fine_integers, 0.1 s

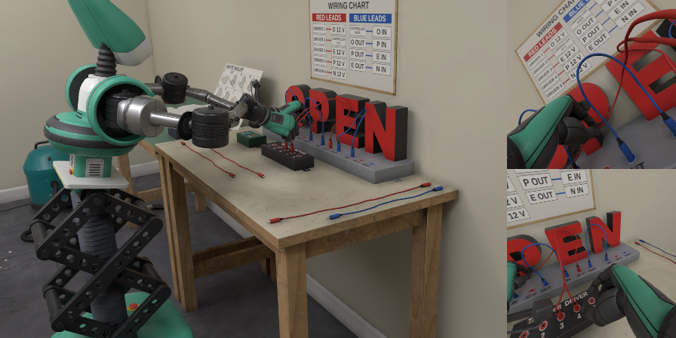R 617 -178 123, 46 53 -71, 75 -66 0, 11, tips 15 28 124, 15 66 125, 7 43 74, -10 40 66, -22 40 59. L 804 -19 109, 76 -2 -64, -64 -2 -76, 0, tips 15 -41 126, 17 -54 126, 7 -45 63, -10 -42 56, -22 -42 51. Base. Camera -256 -1699 578, 41 86 -31, 89 -45 -6
61740,-17789,12340,-24099,-10939,-9932,1144,1507,2800,12432,1547,6552,12523,670,4336,7362,-995,4021,6600,-2155,3958,5898,80382,-1872,10949,-17159,17078,-8210,0,1515,-4058,12580,1702,-5397,12638,667,-4489,6270,-980,-4177,5643,-2195,-4190,5113,0,0,0

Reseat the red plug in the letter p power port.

61742,-17807,12335,-24105,-10936,-9931,1172,1510,2811,12432,1497,6603,12551,665,4344,7356,-997,4022,6602,-2131,3961,5910,79592,-1678,12272,-18767,16073,-8740,0,1667,-5797,11983,1930,-3745,11964,669,-4492,6240,-990,-4185,5630,-2145,-4137,5165,-3,0,1
